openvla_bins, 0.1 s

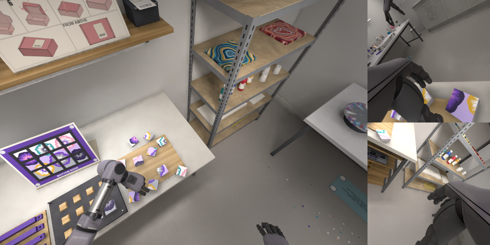R 323 483 611, 16 55 82, 3 -83 56, 96, tips 15 -12 123, 26 105 124, 5 106 125, -16 106 122, -40 102 103. L -238 350 809, -1 54 84, -93 -31 19, 64, tips 14 -8 124, 24 -86 125, 5 -87 125, -11 -40 66, -27 -38 60. Base. Camera 956, 0 -53 -85

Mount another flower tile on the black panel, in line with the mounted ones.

128 128 128 128 128 128 255 128 128 128 128 128 128 128 128 128 128 128 128 128 128 128 142 122 132 128 121 117 169 128 128 128 128 128 128 128 128 128 128 128 128 128 128 128 128 128 128
